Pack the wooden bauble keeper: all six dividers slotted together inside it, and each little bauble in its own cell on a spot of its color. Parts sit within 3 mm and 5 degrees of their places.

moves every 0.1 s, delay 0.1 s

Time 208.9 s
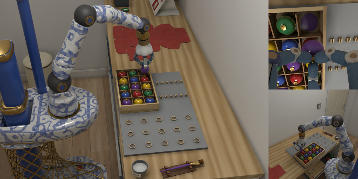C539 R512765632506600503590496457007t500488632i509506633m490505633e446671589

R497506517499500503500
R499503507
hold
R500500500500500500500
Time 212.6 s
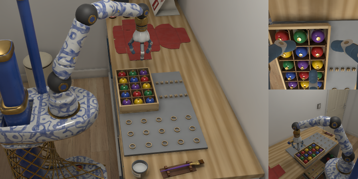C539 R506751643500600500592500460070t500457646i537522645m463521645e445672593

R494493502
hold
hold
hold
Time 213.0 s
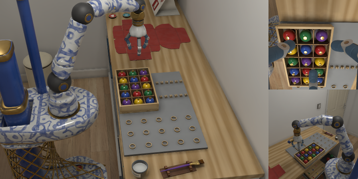C539 R503747644501600500593499462070t500457646i537522645m463521646e442670592

hold
R500499500
hold
hold
hold
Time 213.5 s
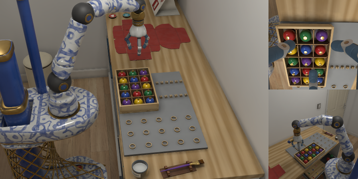C539 R503747644500600500593500462070t500457646i537522645m463521646e442670592

hold
hold
hold
hold
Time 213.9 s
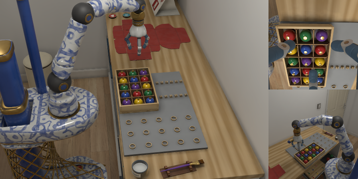C539 R503747644500600500593500462070t500457646i537522645m463521646e442670592

hold
hold
hold
hold
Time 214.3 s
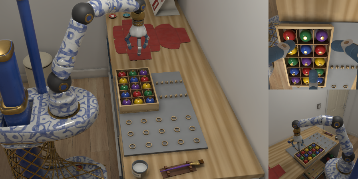C539 R503747644500600500593500462070t500457646i537522645m463521646e442670592

done
